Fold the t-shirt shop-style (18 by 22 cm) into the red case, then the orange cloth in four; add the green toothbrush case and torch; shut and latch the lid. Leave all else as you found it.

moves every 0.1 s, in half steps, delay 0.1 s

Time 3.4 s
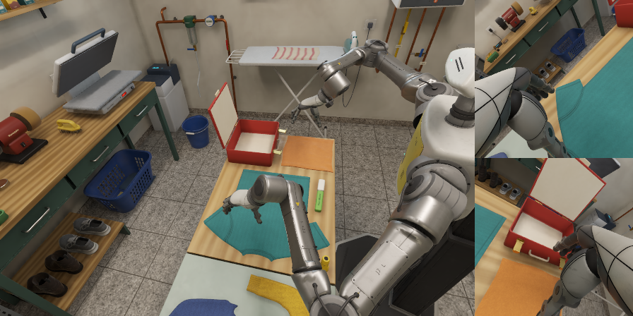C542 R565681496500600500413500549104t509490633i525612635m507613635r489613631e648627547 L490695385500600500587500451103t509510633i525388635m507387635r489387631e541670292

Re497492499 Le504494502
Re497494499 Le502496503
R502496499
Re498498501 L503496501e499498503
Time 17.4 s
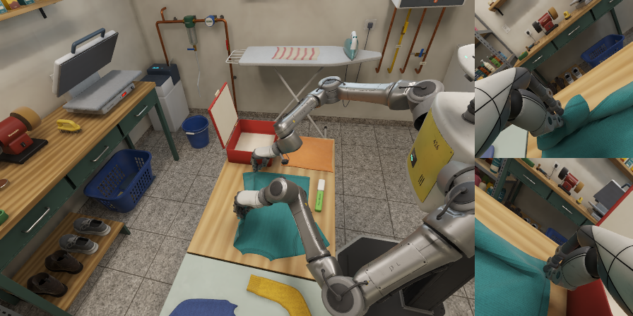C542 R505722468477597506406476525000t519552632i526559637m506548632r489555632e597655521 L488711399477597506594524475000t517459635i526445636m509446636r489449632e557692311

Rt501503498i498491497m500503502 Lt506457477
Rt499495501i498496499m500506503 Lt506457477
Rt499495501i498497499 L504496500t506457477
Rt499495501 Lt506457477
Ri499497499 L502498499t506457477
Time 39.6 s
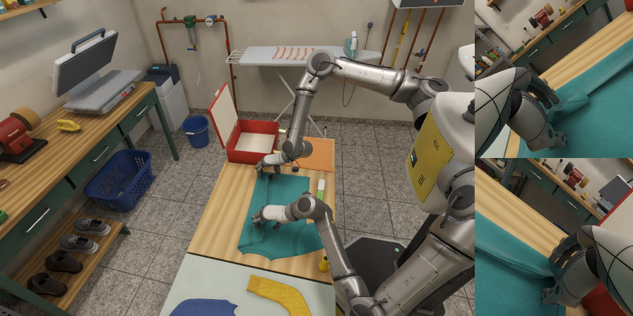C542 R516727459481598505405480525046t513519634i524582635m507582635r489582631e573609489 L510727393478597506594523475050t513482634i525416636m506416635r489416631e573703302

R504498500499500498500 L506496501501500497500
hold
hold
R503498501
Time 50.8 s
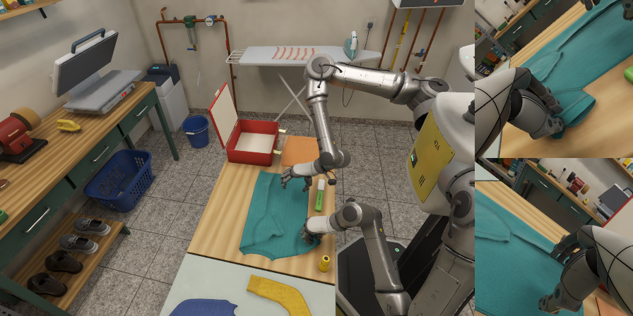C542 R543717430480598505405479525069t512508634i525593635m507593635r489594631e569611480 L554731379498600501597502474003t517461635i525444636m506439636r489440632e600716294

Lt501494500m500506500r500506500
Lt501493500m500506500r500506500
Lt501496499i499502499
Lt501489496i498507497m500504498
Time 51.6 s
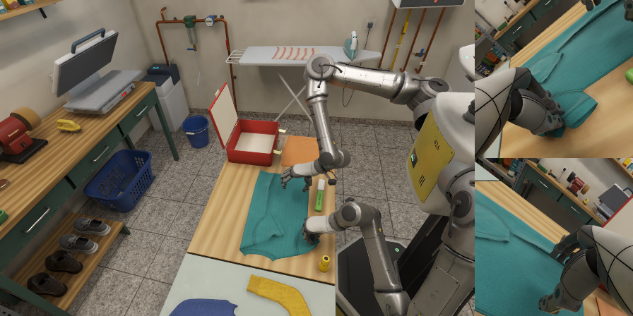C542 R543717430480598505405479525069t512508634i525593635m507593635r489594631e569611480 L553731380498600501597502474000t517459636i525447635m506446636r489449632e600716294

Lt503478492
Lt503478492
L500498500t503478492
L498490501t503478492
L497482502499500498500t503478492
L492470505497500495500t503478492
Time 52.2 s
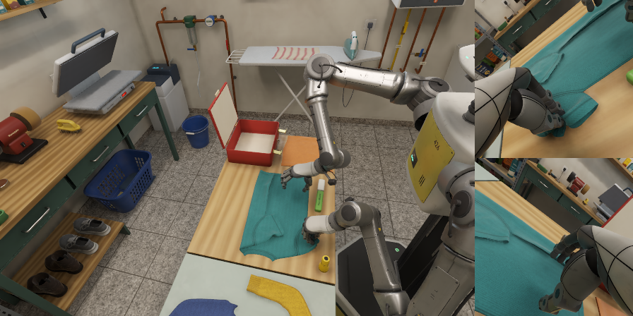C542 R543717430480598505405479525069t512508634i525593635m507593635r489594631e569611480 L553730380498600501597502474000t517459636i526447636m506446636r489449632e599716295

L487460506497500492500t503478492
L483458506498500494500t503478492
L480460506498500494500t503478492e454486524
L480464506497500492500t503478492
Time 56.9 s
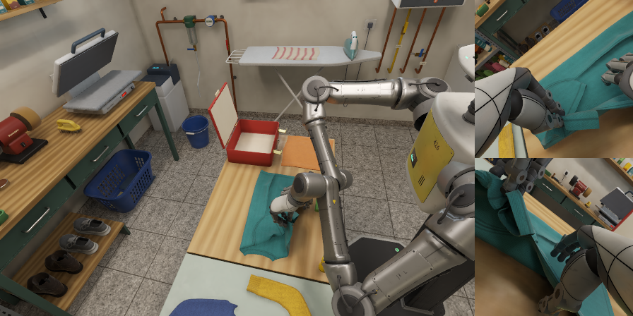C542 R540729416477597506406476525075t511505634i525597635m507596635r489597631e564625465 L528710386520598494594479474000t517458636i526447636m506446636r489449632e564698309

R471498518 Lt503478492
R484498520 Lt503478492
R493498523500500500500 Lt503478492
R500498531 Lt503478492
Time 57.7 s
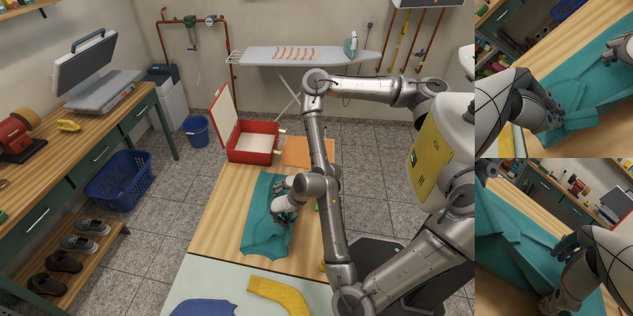C542 R534728426477597506406476525076t511505634i525597635m507596635r489597631e566621474 L528710387520598494594479474000t517458636i526447636m506446636r489449632e564698309

R512496537 Lt503478492
R509496537 Lt503478492
R508496535 Lt503478492
R508496535 Lt503478492
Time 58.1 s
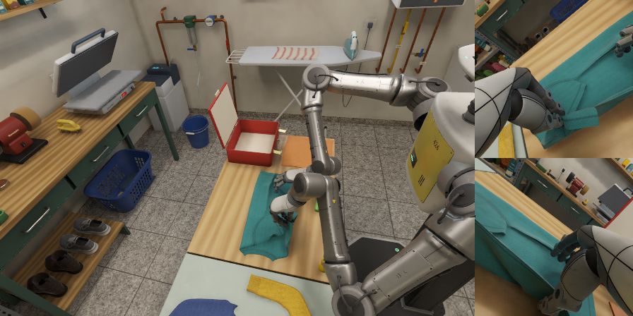C542 R536728434477597506406476525076t511505634i525597635m507596635r489597631e568620480 L528710387520598494594479474000t517458636i526447636m506446636r489449632e564698309

R509496532 Lt503478492
R510496534 Lt503478492
R510496534 Lt503478492
R509494532 Lt503478492
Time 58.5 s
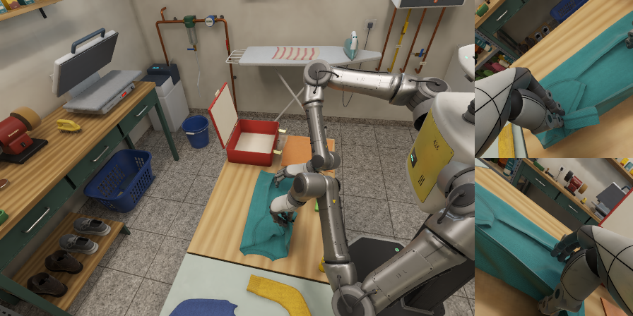C542 R537728442477597506406476525076t511505634i525597635m507596635r489597631e570618486 L528710387520598494594479474000t517458636i526447636m506446636r489449632e564698309

R509494532 Lt503478492
R511494533e512486523 Lt503478492
R510496531e511490517 Lt503478492
R509496522 Lt503478492
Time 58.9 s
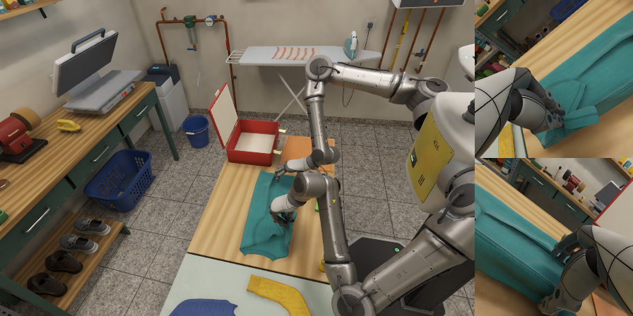C542 R539727449477597506406476525076t511505634i525597635m507596635r489597631e573615492 L528710387520598494594479474000t517458636i526447636m506446636r489449632e564698309

R508496516 Lt503478492
Lt503478492
Lt503478492
Lt503478492
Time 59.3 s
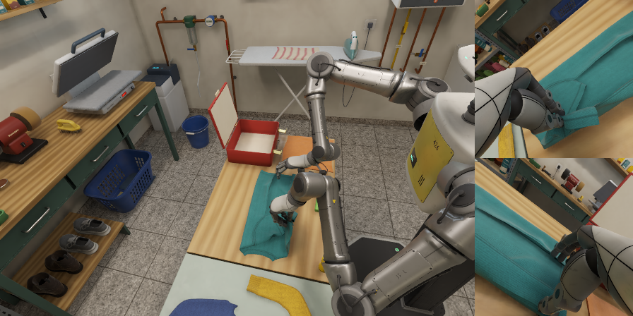C542 R540726452477597506406476525076t511505634i525597635m507596635r489597631e574614494 L528710387520598494594479474000t517458636i526447636m506446636r489449632e564699309

Lt503478492
Lt503478492
Lt503478492
L498500501t503478492
R500500500 L492502503499500498500t503478492e491488496
R497502502 L486502504500500496500t503478492e483476492
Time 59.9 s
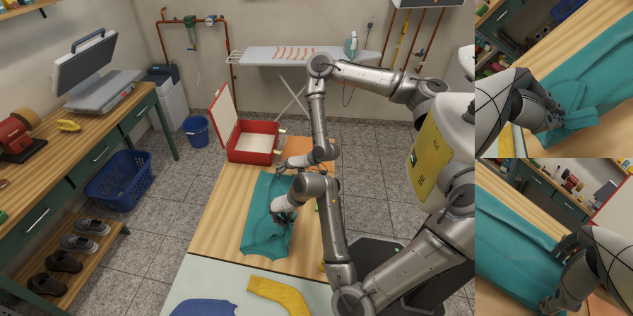C542 R540726452477597506406476525076t511505634i525597635m507596635r489597631e574614494 L527710387520598494594479474000t517458636i526447636m506446636r489449632e564698309

R496504505 L480504506500500496500t503478492e475466490
R496504505 L475508509498500494500t503478492e470460490
R495504503 L474510507498498494500t503478492e470458490
R493502504 L474510507498498494500t503478492e473458491
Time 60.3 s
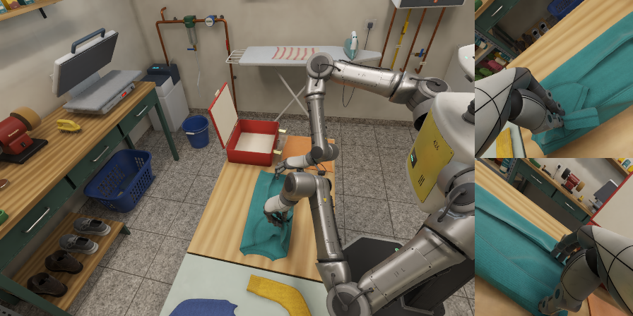C542 R539727453477597506406476525076t511505634i525597635m507596635r489597631e574615494 L523712388525597493593474475000t517458636i526447636m506446636r489449632e559692307

R493502504 L475512506500500496500t503478492e478466495
R493500504 L477514505500500496500t503478492e485482502
R492500505 L480520506498500494500t503478492e492496510
R488498507 L481520507498500494500t503478492
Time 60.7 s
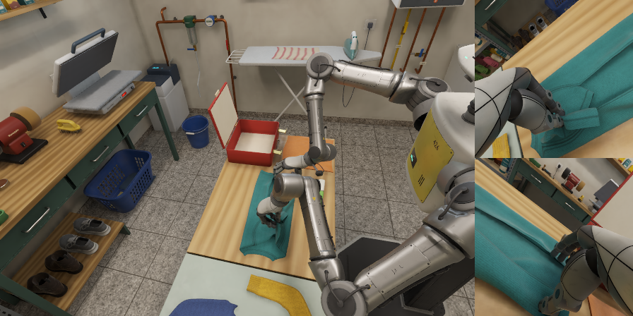C542 R537728454477597506406476525076t511505634i525597635m507596635r489597631e574615494 L517715389529595492592470476000t517458636i526447636m506446636r489449632e554685306

R486498509 L481522507500500496500t503478492
R488498507 L483522506500500496500t503478492
R488498507 L486524504500500496500t503478492
R485498507t500501499 L488526503500500496500t503478492
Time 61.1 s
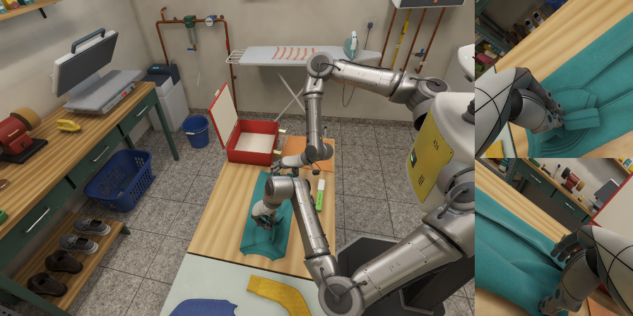C542 R534728455477597506406476525076t511505634i525597635m507596635r489597631e575614495 L513720391534594491591465476000t517458636i526447636m506446636r489449632e553685309

R485498507 L490528504500500496500t503478492
R486498509 L492524503500500496500t503478492
R490498506 L497520502500500496500t503478492
R493498504t500500501 L498512501t503478492
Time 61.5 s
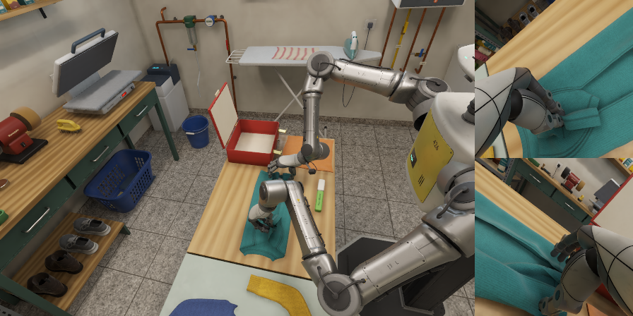C542 R530728457477597506406476525075t511506633i525597635m507596635r489597631e575614496 L511726391537592490589461476000t517458636i526447636m506446636r489449632e553687311

L500506500t503478492
Lt503478492
Lt503478492
Lt503478492
Lt503478492
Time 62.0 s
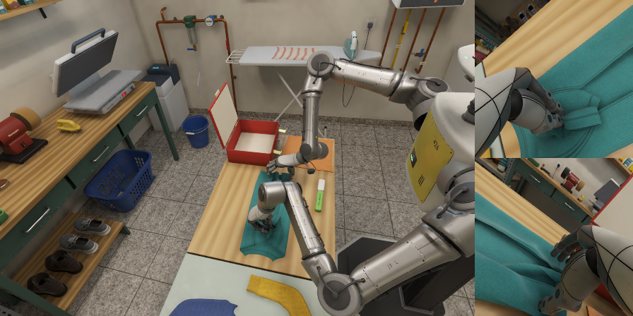C542 R530728457477597506406476525075t511506634i525597635m507596635r489597631e575614496 L510728391538592490589461476000t517458636i526447636m506446636r489449632e554687311

R504500500 Lt502480493i497510496m500504497r500498500
R509500499t500499500 L500496500500500504500t500494497i499497500m501492500r500488501
R512498497 L500494500501500509500t497514499i500481502m501477500r500477501
R515498498 L501494502501500509500t496524499i500476500m500473501r500475500
R515498498 L501494502503500508500t496525499i500476499m500481499r500484499
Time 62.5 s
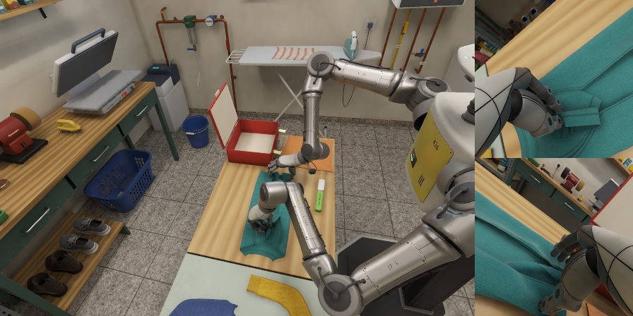C542 R531728457477597506406476525075t511505634i525597635m507596635r489597631e575614496 L510727391534593491590465476013t516463634i526436637m507431636r489432633e554687311

R515500498 L501494502503500508500t498513499i499485498m500490499r500490499
R515500498 L498494501504500510500i499493499r500493499
R515500498 L498494501504500510500
R515498498 L501494502501500509500
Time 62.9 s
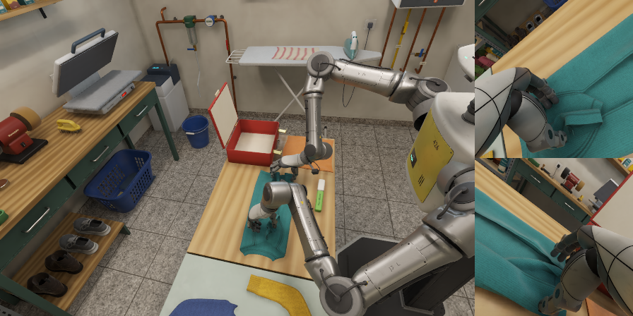C542 R534728456477597506406476525075t511505634i525597635m507596635r489597631e575614496 L509726392528596493592471475049t513482634i525416635m507416635r489417631e555688310

R515498498 L501496502501500509500
R515500498 L501496502503500508500
R515500498 L500496500503500508500
R515498498 L501494502503500508500
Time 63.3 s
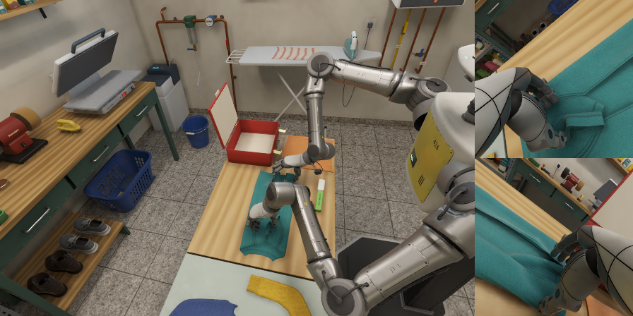C542 R537728456477597506406476525076t511505634i525597635m507596635r489597631e575615496 L509726392523597494594477475049t513482634i525416635m507416635r489416631e556689309

R515498498 L501494502503500508500
R512500497 L501496502503500508500
R508500497
hold
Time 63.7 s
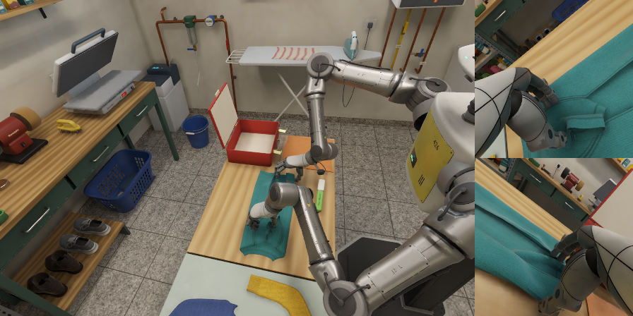C542 R539728455477597506406476525076t511505634i525597635m507596635r489597631e575616497 L508725393517598496595482474049t513482634i525416635m507416635r489416631e557690307

hold
R504490500500498500500 L506490498500500504500
R506480498499496498500 L513480499501500509500
R511472498499494498500 L519474497504500514500
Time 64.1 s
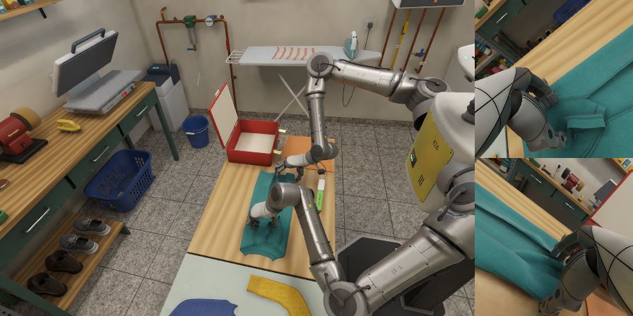C542 R540727455477597506406476524076t511505634i525597635m507596635r489597631e575615497 L509724392515599496595484474049t513482634i525416635m507416635r489416631e557690307

R513466499500494496500 L524472497506500517500
R510464501500492496500 L524478497505500518500
R509468504500490496500e516458506 L522488498505500518500
R511470510500486496500e523460518 L521500499505500518500
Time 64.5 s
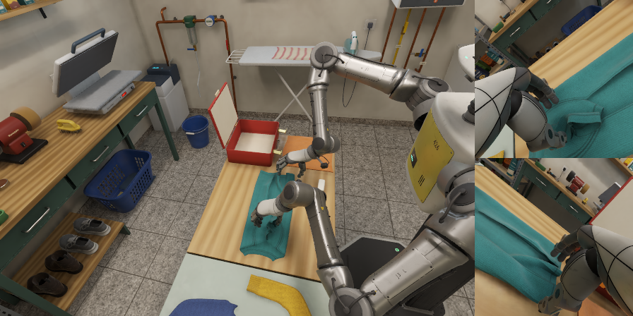C542 R541721455479598504404478520076t511505634i525597635m507596635r489597631e578608498 L512719392504600499597496474049t513482634i525416635m507416635r489416631e560691304

R513470518500482496500e537468540 L519508500506500520500
R517472523498480497500e549478554 L519516500506500520500
R519476526498480497500e556484562 L517518501505500518500
R517478527500480496500e558490562 L510522501503500512500
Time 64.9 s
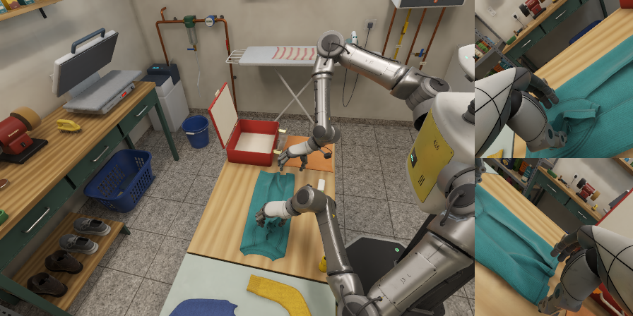C542 R544715458482598501402482507076t511505634i525597635m507596635r489597631e585601506 L515722392488599503596513474050t513482634i525416635m507416635r489416631e566696300

R515480528500482496500e559494560 L504524500502500506500
R516484530500484496500e557496554 L500524500
R516486530500484496500e557496549 L500522500
R516488530500482496500e557496545 L496512500
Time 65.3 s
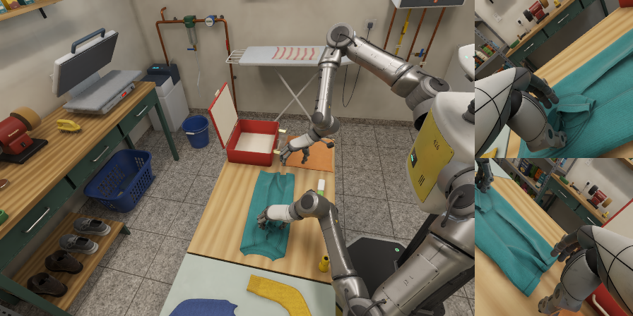C542 R547712464484599499401484495076t511505634i525597635m507596635r489597631e598599518 L516726392484599504595517475050t513482634i525416635m507416635r489416631e569699299

R516490530500480496500e555496539 L491506501
R515492531500480496500e551496532 L482500505
R513492532500482496500e548494527 L472498508
R512492530501482497500e541492519 L463496509e478486514
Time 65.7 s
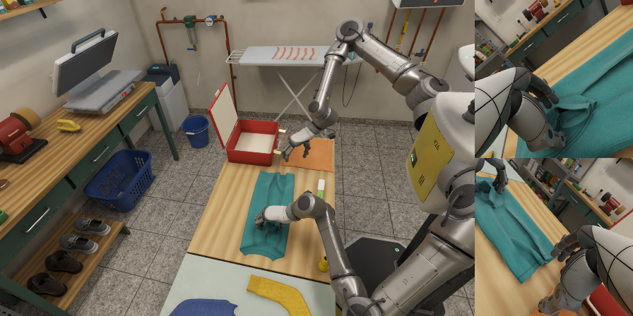C542 R551710471488599498403488479076t511505634i525597635m507596635r489597631e610598527 L513728393484599504595517474050t513482634i525416635m507416635r489416631e569699300

R513492528501480497500e532488513 L461496510e478486514
R513492528501482494500e520480502 L460496508e482488516
R512494526501482494500e507472493 L463498509e485492517
R510494524501482497500e499470487 L465498508501500502500e484490515
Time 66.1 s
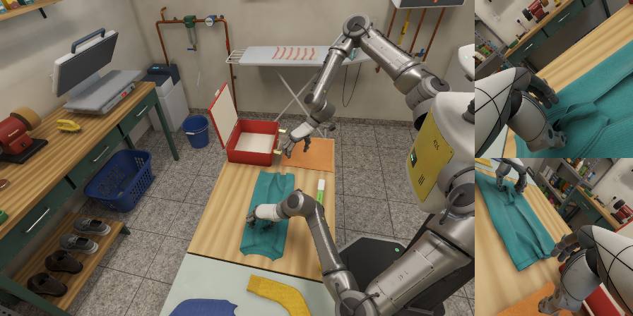C542 R553708476491600497406490468076t511505634i525597635m507596635r489597631e618595530 L505728395484599504595516475050t513482634i525416635m507416635r489416631e565696303

R511496521501484497500e495472484 L467498507
R510496520502486496500e491474482 L467498507
R510494520502486496500e490474480 L467498507
R509494518502484496500e488476481 L467498507
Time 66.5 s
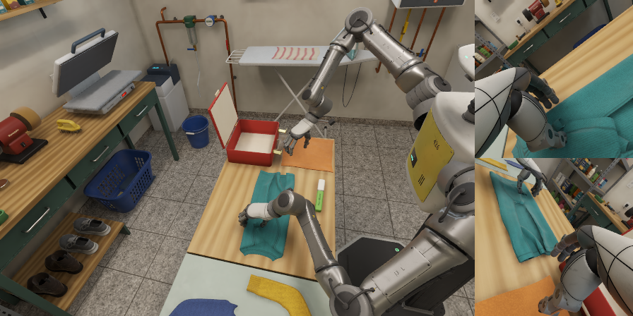C542 R555708482494600497411493455076t511505634i525597635m507596635r489597631e619589528 L497728397484599504595517475050t513482634i525416635m507416635r489416631e562694306

R511496517502484496500 L467496507
R509496518502486496500 L468498506
R510498515502486496500 L468498506
R507498512502488496500 L468492506
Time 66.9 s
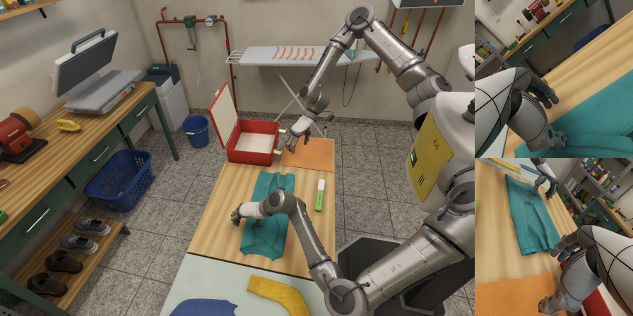C542 R557707486496600497416496445076t511505634i525597635m507596635r489597631e618585525 L489728399484599504595517474050t513482634i525416635m507416635r489416631e559693309

R505500508502492496500 L474488507
R502498503502496499500 L484490505
hold
L501498497
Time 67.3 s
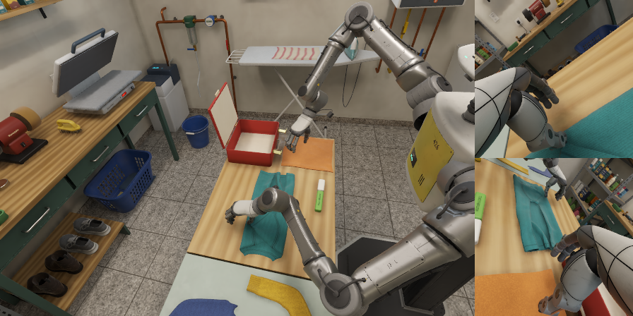C542 R558707488498600498420497441076t511505634i525597635m507596635r489597631e616583523 L484727400484599504595517475050t513482634i525416635m507416635r489416631e556691312

hold
hold
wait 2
L502498496
hold
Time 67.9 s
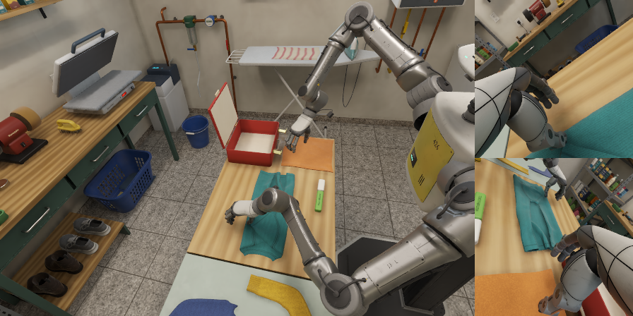C542 R558707488498600498420497441076t511505634i525597635m507596635r489597631e616583523 L484727400484599505595517475050t513482634i525416635m507416635r489416631e556691312

hold
hold
hold
R491500486498496504500t500501500i500497500m500497500r500498500 L500486493500502500500
R481502474496492505500t501505500i500493500m500494500r500494500 L499470484499506498500
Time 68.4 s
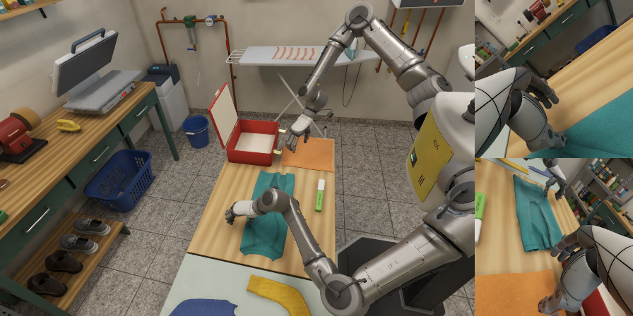C542 R558707488498600498420497440076t511505634i525597635m507596635r489597631e616583523 L484727400484599505595517474050t513482634i525416635m507416635r489416631e557691311

R469504463494486509500t501508500i500490500m500491500r500491500e472532501 L497454473499508498500
R463508452490482511500t502510500i500489500m500490500r500489500e471542506 L499446465498510497500
R462508455487480513500t502510500i500489500m500489500r500489500e476548510 L500446460500512496500
R467508462487480513500t502510500i500495500m500495500r500495500 L502450458500512496500
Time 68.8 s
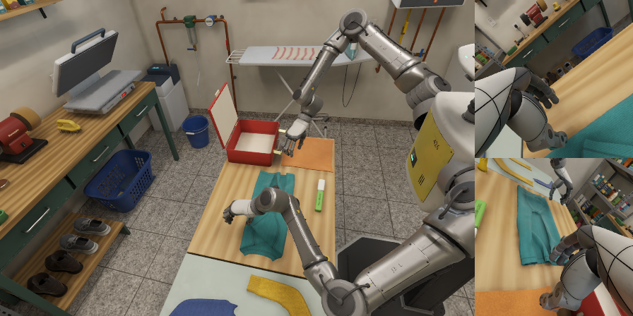C542 R550709479492599492427489432055t513514634i525585635m507585635r489586631e612588524 L484717394485599504594515468050t513482634i525416635m507416635r489416631e555685306

R469508470490484511500t500503500i500496500m500495500r500495500 L506458456500512496500
R472508475491488508500t500503500 L507464451498512497500
R474508478493490507500t500501500m500499500 L509472447498514497500
R474510481493490507500t500507499i499496500m500499500 L511474443497514495500
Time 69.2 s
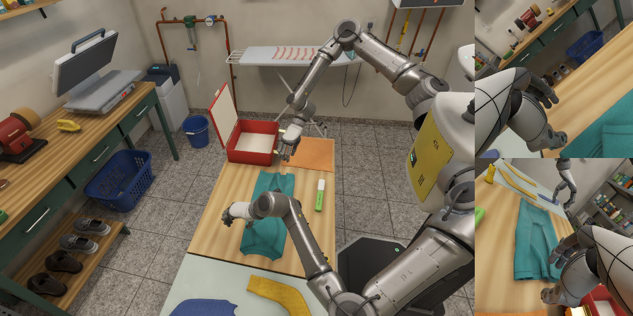C542 R543711473487598484436480426043t514520634i525579635m507579635r489580631e608596525 L485709384488599505591513460050t513482634i525416635m507416635r489416631e555678295

R475508483493490507500t500502500i500499500 L514476439497514495500
R474508485492490505500t500504500i500498500m500498500 L517476437500514496500e519454441
R477508486492490505500t500499500i500502500m499500500 L519478436498512494500
R480510487493490507500t500499500m500501500 L519478433497512495500
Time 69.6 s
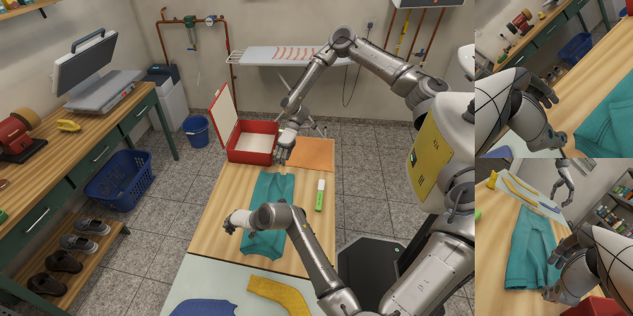C542 R537713469485596478443473422037t514525634i525577635m507578635r489579631e604602525 L488704371491600504586509450050t513482634i525416635m507416635r489416631e559669282

R480510491493490507500m500501500e480530494 L522480434497514495500
R483510492493490507500e474528488 L523482436498514497500
R484510494492490505500 L523484436500512496500
R487510494492490505500 L522482437498512494500
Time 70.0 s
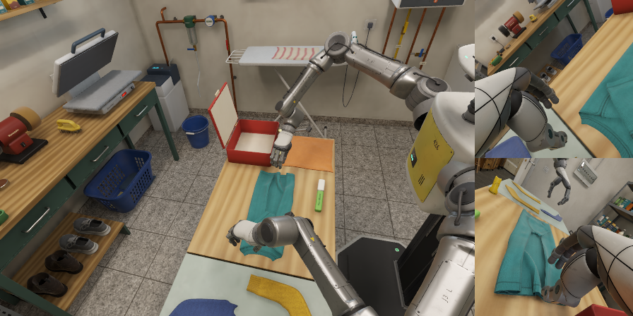C542 R533715467483594472450467420040t514523634i525579635m506579635r489579631e600608524 L492701358494600503581506442050t513482634i525416635m507416635r489416631e566660270

R491512496 L523484438497514495500
R494514499498496504500 L524484440498514497500
R496516498 L525486439498512497500
R498518497 L525486439498512497500
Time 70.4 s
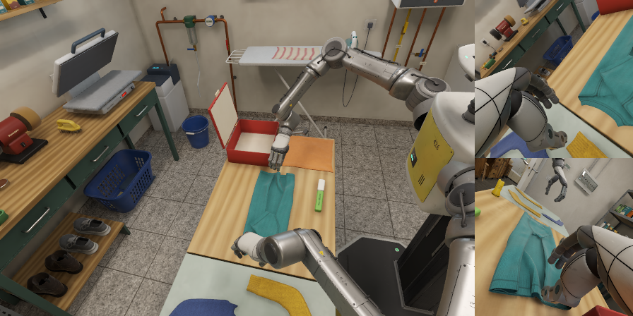C542 R530718466482593468455463419040t514523634i525579635m506579635r489579631e597613523 L497698344497600502575503434050t513482634i525416635m507416635r489416631e574649260

R498520497 L526488441498514497500
R497520499 L526488443498512497500
R498516501 L523490455498510497500
R500512500 L517492468499508498500
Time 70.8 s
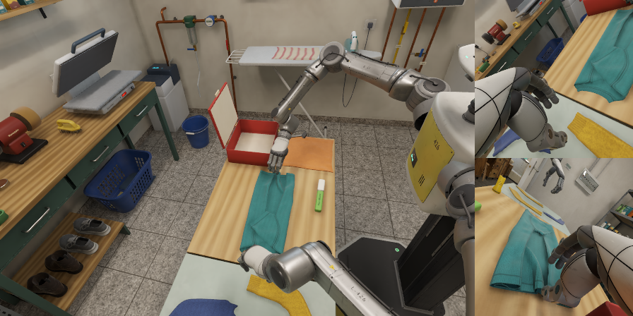C542 R529723465482593468455463419040t514523634i525579635m506579635r489579631e596617522 L502695332499600500569501428050t513482634i525416635m507416635r489416631e582637253

L511496484
hold
R503498501
hold
hold
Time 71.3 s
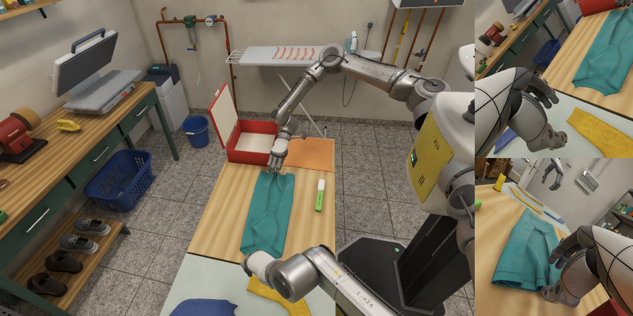C542 R529724465482593468455463419040t514523634i525579635m506579635r489579631e595619522 L504695329500600500567500426050t513482634i525416635m507416635r489416631e586633251

hold
hold
L504496502
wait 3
R501502502
R501508502
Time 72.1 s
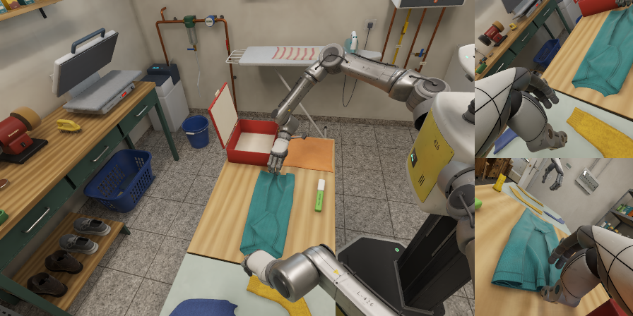C542 R529724465482593468455463419040t514523634i525579635m506579635r489579631e595619522 L504695329500600500567500426050t513482634i525416635m507416635r489416631e586633251

R500512500
R500516500
R500516500
R499514498e485512488
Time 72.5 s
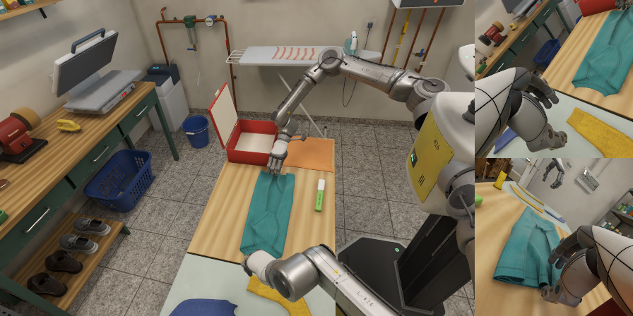C542 R529727465482593468455463419040t514523634i525579635m506579635r489579631e595621522 L504695329500600500567500426050t513482634i525416635m507416635r489416631e586633251

R496510493e483508485
R495506489e479508482
R494502487
R495502484
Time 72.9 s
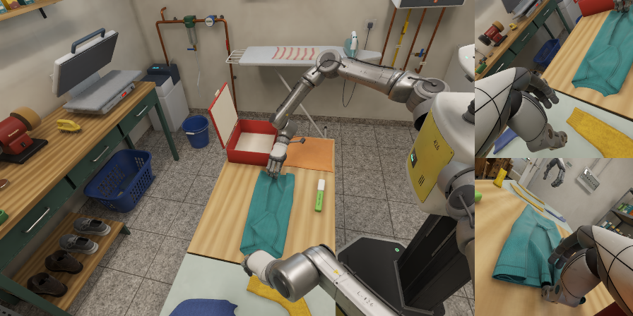C542 R528729464482593468455463419039t514524634i525579635m506579635r489579631e592623520 L504695329500600500567500426050t513482634i525416635m507416635r489416631e586633251

R497502488
R499502491t500499500
R501502494
hold
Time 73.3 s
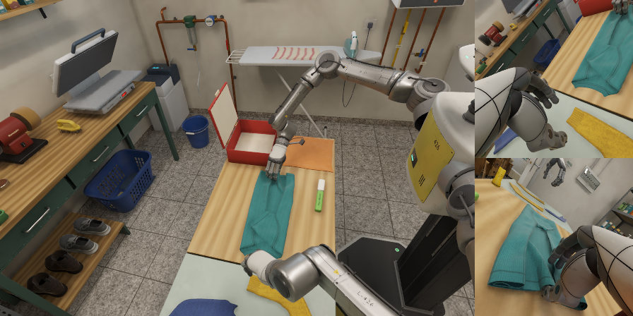C542 R526729461482593468455463419039t514523634i525579635m506579635r489579631e590623518 L504695329500600500567500426050t513482634i525416635m507416635r489416631e585633251

Rt500499501
hold
Rt500500501i500498500m500498500r500498500
Rt501504500i500495500m500495500r500495500
Rt501505500r500495500
Rt501506500i500495500m500495500r500495500
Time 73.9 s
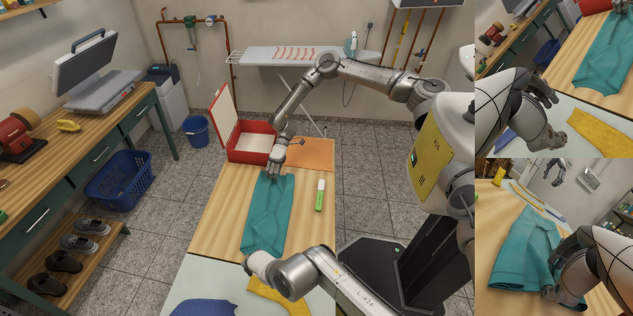C542 R526729461482593468455463419037t514524634i525577635m506577635r489577631e590623518 L504695329500600500567500426050t513482634i525416635m507416635r489416631e585633251

Rt501504500i500495500m500495500r500495500
R504500502t501504500i500495500m500495500r500495500
Rt501504500i500495500m500495500r500495500
Rt501504500i500495500m500495500r500495500
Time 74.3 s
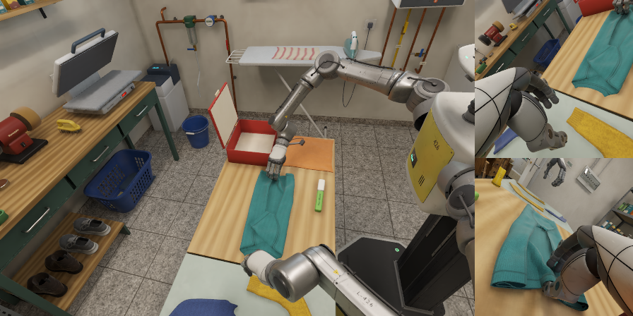C542 R527730461482593468455463419024t515530634i525570635m506570635r489570632e590623518 L504695329500600500567500426050t513482634i525416635m507416635r489416631e586633251

Rt501504500i500495500m500495500r500495500
Rt501504500i500495500m500495500r500494500
Rt501504500i500495500m500495500r500494500
Rt501504500i500495500m500495500r500494500
